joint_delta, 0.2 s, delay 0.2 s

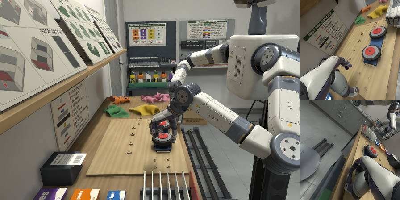R joints 68 60 -103 121 82 -36 -31, 368 -140 29, 0 0 -100, 8 100 0, 2, tips 18 33 106, 19 58 108, 6 44 67, -10 40 60, -21 40 54. L joints 21 46 -19 122 57 -79 0, 479 212 136, 0 0 -100, -77 64 0, 64, tips 15 -7 125, 24 -86 126, 6 -87 126, -10 -40 66, -21 -39 59. Torso joints 759. Base. Camera 550 966 522, -2 -96 -29, -100 3 -2

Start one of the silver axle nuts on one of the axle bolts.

R566445539513527431579498t499501499i501496498m500501499r500501500l500501500 L500500500499500500499499t500500500i500500500m500500500l500500500 B500500500
